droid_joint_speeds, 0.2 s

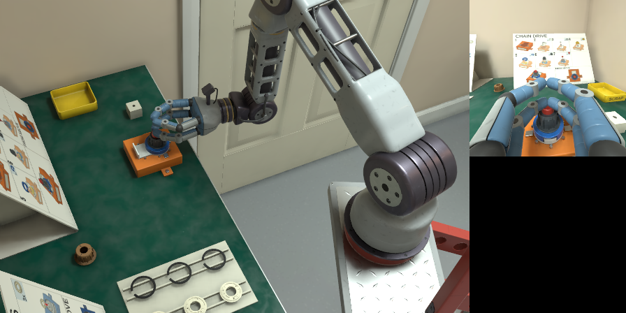R joints 54 59 119 106 90 -89, 774 -269 107, 94 33 1, 33 -94 0, 0, tips 19 -9 146, 18 6 146, -18 6 145, -18 -7 146. Torso joints 400. Camera 659 692 1165, -5 -64 -77, -100 0 6

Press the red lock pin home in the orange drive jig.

[0.01, -0.18, 0.10, -0.02, -0.02, 0.07, 0.57, 0.000, -0.111, 0.002, 0.000, 0.129, 0.002, 0.000, 0.126, 0.003, 0.000, -0.129, 0.002, 0.001]
